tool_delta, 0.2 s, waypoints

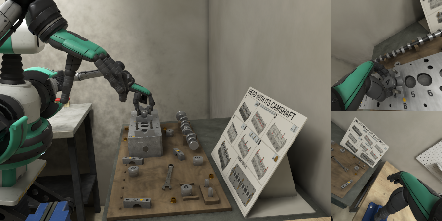R -152 127 615, 1 100 0, 100 -1 7, 96, tips 15 -12 123, 21 106 124, 4 106 125, -13 107 122, -28 104 102. L -113 357 1342, 0 100 0, -92 0 -39, 28, tips 15 -25 124, 24 -68 125, 6 -68 125, -10 -42 56, -22 -42 51. Base. Camera 1341, -1 26 97, 100 5 0

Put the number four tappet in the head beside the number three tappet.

L502502508499500501485t501486497i499507499m500506498r500500500l500500500 B500500500
